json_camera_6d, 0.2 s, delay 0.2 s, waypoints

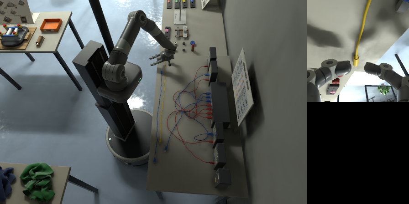R 101 -387 1945, -13 12 98, -97 17 -15, 22, tips 0 -24 158, 30 125 157, 0 22 160, -30 123 159. Base. Camera 1507, -8 -51 -86
{"arm": {"position": [0.101, -0.387, 1.945], "rotation": [0.190, 0.977, -0.093, -0.973, 0.175, -0.148], "gripper": 0.022, "thumb": [0.000, -0.024, 0.158], "index": [0.030, 0.125, 0.157], "middle": [0.000, 0.022, 0.160], "ring": [-0.030, 0.123, 0.159]}, "base": [0.000, 0.000, 0.000]}

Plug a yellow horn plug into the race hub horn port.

{"arm": {"position": [0.100, -0.382, 1.960], "rotation": [0.228, 0.969, -0.093, -0.963, 0.210, -0.171], "gripper": 0.023, "thumb": [0.000, -0.024, 0.158], "index": [0.030, 0.124, 0.158], "middle": [0.000, 0.021, 0.160], "ring": [-0.030, 0.125, 0.157]}, "base": [0.000, 0.000, -0.001]}
